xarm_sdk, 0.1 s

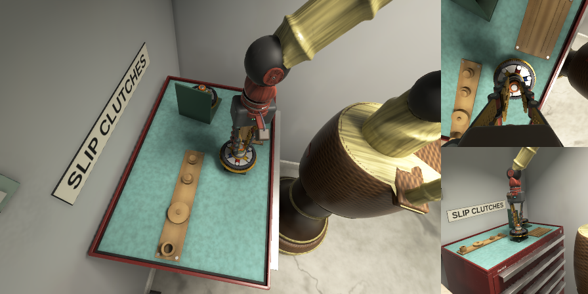R 463 212 106, 1 0 -100, -87 -50 0, 22. Camera 452 542 609, 11 -51 -85, -94 -33 8
arm.set_servo_cartesian([462.6, 211.6, 106.0, -179.8, -0.3, -60.2])
arm.set_gripper_position(142)

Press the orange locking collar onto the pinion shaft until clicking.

arm.set_servo_cartesian([461.7, 211.1, 94.2, -180.1, -0.4, -60.2])
arm.set_gripper_position(79)
